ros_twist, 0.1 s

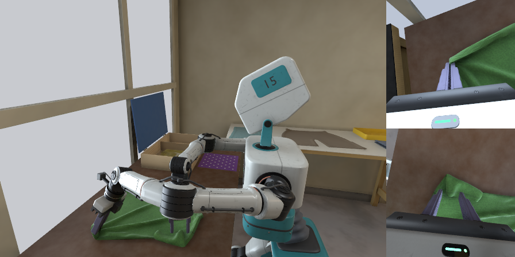R 372 196 35, -2 10 -99, 97 26 0, 50. L 683 282 37, 45 12 -88, -6 -98 -16, 3. Base. Camera 158 845 631, 24 -93 -27, -97 -25 0

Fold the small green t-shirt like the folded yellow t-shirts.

right_twist: {linear: {x: 0.001, y: -0.001, z: -0.038}, angular: {x: 0.00, y: 0.00, z: 0.00}}
right_gripper: {position: 0.050}
left_twist: {linear: {x: 0.000, y: 0.000, z: 0.000}, angular: {x: 0.00, y: 0.00, z: 0.00}}
left_gripper: {position: 0.005}
cmd_vel: {linear: {x: 0.000, y: 0.000}, angular: {z: 0.00}}
